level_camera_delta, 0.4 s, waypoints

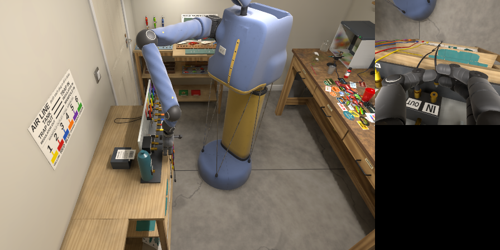R -131 1158 1001, -10 98 19, 6 19 -98, 1, tips 0 -14 160, 15 6 161, -15 13 162. Base. Camera 2076, 0 69 73, 100 0 0

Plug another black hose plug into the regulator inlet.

R500500500500500500499t500515490i500488493m500486492 B500500500
